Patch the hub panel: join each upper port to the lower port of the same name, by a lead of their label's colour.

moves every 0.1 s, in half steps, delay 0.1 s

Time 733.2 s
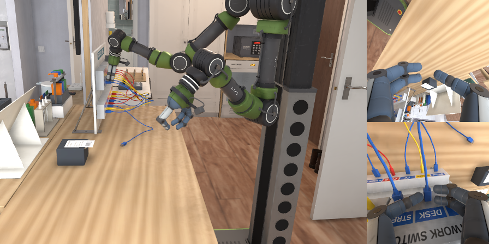C518 R410590686483597484517486402017t500483628i512518630m488518631e504557663 L496586497476594524431500428020t500519629i512481630m488482631e578581542

R614460471500490500500t500498501
R618482443502478501500t500497501
R599516409503466499500t500498501i500501500
R575544384504456500500
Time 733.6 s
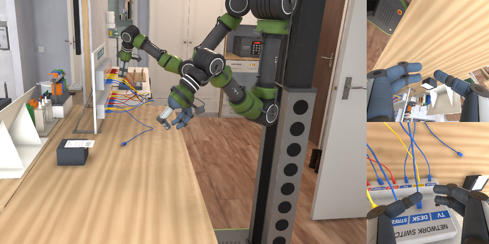C518 R429585680484597483526487404020t500481629i512518630m488519631e519568659 L496586497475594524431500428020t500519629i512481630m488482631e578581542

R548564369504448500500
R533574364503444502500
R521580364502440504500
R516584365503438507500
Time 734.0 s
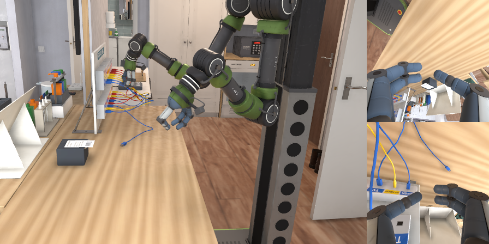C518 R435594661488598482549490413021t500481629i512519630m488519631e528573654 L496586496476594524431500428020t500519629i512481630m488482631e577581542

R512588367503436507500
R511592369503438507500
R511600376501440506500
R510610385501442506500
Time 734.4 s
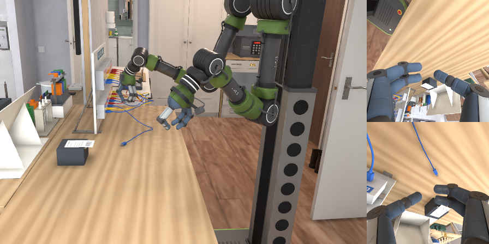C518 R437609640492598480576493435021t500481629i512519630m488519631e537576649 L496586497475594524431500428020t500519629i512481630m488482631e577581542

R509622408498448506500
R507630433498454506500
R505628458498466506500
R504616479500476504500
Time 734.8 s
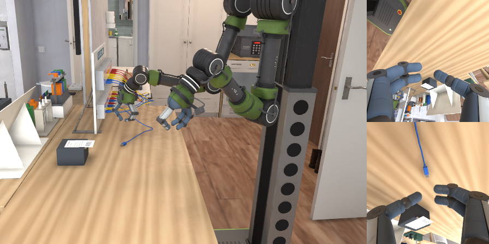C518 R438628625495598479591496459021t500481629i512519630m488519631e541577647 L496586496475594524431500428020t500519629i512481630m488482631e577581542

R503592492499486502500
R501568498499492502500
R502544501
R502526501
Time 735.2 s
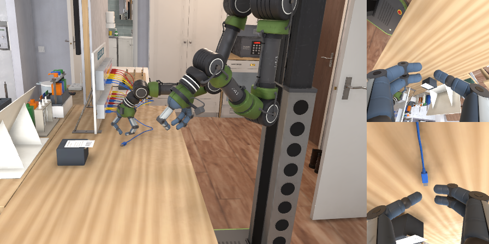C518 R438643623496598478594496467021t500481629i512519630m488519631e541577647 L496586496475594524431500428020t500519629i512481630m488482631e577581542

R502512501
hold
hold
R502500501
